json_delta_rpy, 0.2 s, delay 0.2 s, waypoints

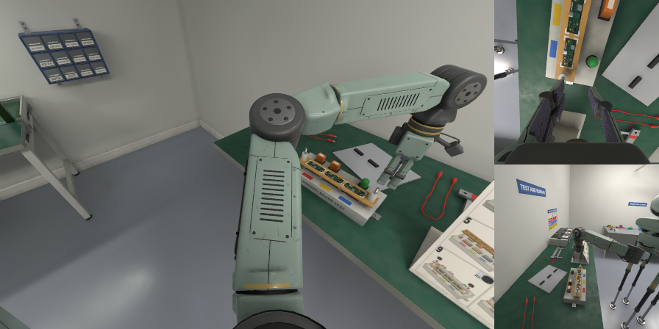R 752 -184 148, 0 1 -100, 97 -25 0, 42. Base. Head 23 41. Camera 233 33 534, 69 29 -66, 39 -92 0

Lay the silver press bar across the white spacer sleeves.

{"arm": {"position": {"x": 0.0, "y": 0.4, "z": -0.2}, "rotation": {"roll": -0.3, "pitch": 0.2, "yaw": -0.6}}, "base": {"forward": 12.4, "left": -3.8, "turn_left": -1.0}, "head": {"pan": -0.5, "tilt": 0.0}}
